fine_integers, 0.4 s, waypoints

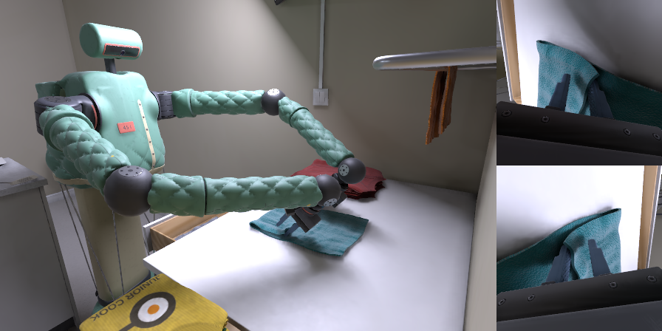R 820 -10 828, -63 11 -77, -75 13 64, 29. L 857 192 829, -63 11 -77, 75 -14 -64, 29. Base. Camera 1134 -758 1285, -48 83 -29, 87 49 -4
82020,-962,82838,16694,-19919,-7236,2877,85715,19195,82871,-19520,-16339,6001,2883,0,0,0

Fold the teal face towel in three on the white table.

84958,-1538,85989,16731,-19940,-7238,4222,88597,18631,85941,-19539,-16369,5923,4307,-1,23,8
